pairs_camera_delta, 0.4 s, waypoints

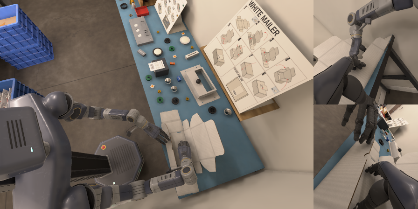R 168 314 958, 20 31 93, -17 -92 35, 96, tips 16 -12 123, 21 101 126, 4 106 125, -13 107 122, -28 104 102. L 10 230 974, 41 55 73, -71 -31 63, 96, tips 15 12 123, 21 -104 125, 4 -106 126, -17 -114 120, -28 -105 102. Base. Camera 1824, -2 -38 -93

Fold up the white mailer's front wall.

R: position x=-2 y=+4 z=+7 rotation rx=-0.5 ry=-1.2 rz=-0.3 grip=-10 thumb thumb_x=+4 thumb_y=+11 thumb_z=+3 index index_x=+3 index_y=-7 index_z=+1 middle middle_x=+0 middle_y=+0 middle_z=+0 ring ring_x=+0 ring_y=+0 ring_z=+0 little little_x=+0 little_y=+0 little_z=+0 | L: position x=-49 y=+13 z=+6 rotation rx=-7.7 ry=+4.7 rz=+4.6 grip=-1 thumb thumb_x=+0 thumb_y=-3 thumb_z=+1 index index_x=+0 index_y=+1 index_z=+1 middle middle_x=+0 middle_y=+0 middle_z=-1 ring ring_x=+4 ring_y=+10 ring_z=+1 little little_x=+0 little_y=+3 little_z=+2 | base forward=+1 left=+0 turn_left=+0.0
